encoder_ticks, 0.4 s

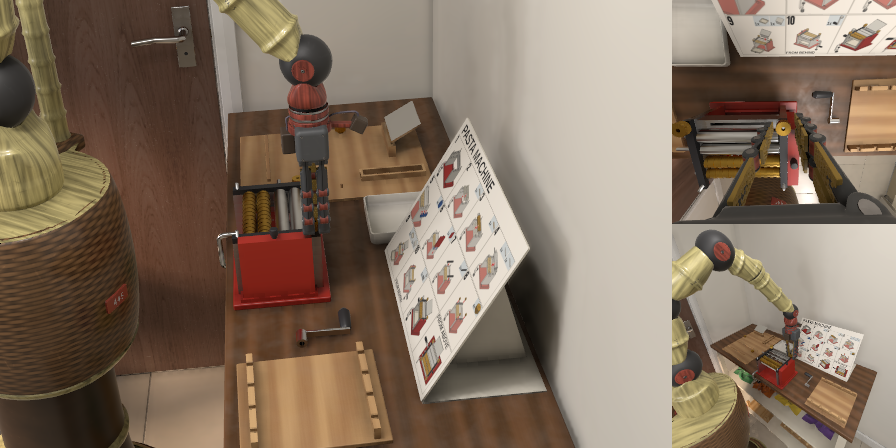R joints -18 4 45 90 -1 41 168, 525 156 156, 0 -2 -100, 51 -86 1, 35. Torso joints 272. Base. Camera 1178 -1131 1026, -37 77 -52, 91 40 -5
1845,2098,2558,3070,2034,2516,3960,35,272,0,0,2048

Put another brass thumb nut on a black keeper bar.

1843,2094,2556,3072,2032,2519,3961,40,272,0,0,2048
